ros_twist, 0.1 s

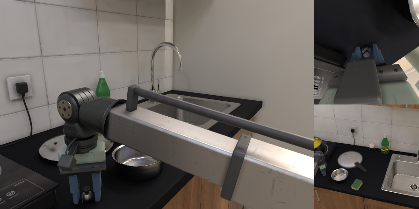R 567 669 19, 0 0 -100, 0 -100 0, 37. Camera 71 587 366, 95 -16 -26, -17 -98 -1

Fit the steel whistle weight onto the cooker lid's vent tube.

twist: {linear: {x: 0.002, y: -0.005, z: -0.010}, angular: {x: 0.00, y: 0.00, z: 0.00}}
gripper: {position: 0.037}
